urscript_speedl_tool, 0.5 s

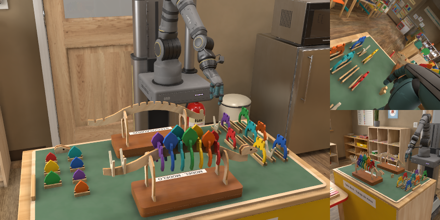R 192 483 1250, 0 100 -1, 31 -1 -95, 37, tips 13 6 104, 13 73 105, 5 37 62. Base. Camera 653, 0 39 92, 100 0 0

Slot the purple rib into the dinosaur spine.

speedl(in_tool([0.105, -0.068, 0.116, 0.00, 0.00, 0.00]), a=5)
rq_move(140)
set_thumb([0.000, 0.000, 0.000])
set_index([0.000, 0.000, 0.000])
set_middle([0.000, 0.000, 0.000])
set_base([0.000, 0.000, 0.000])
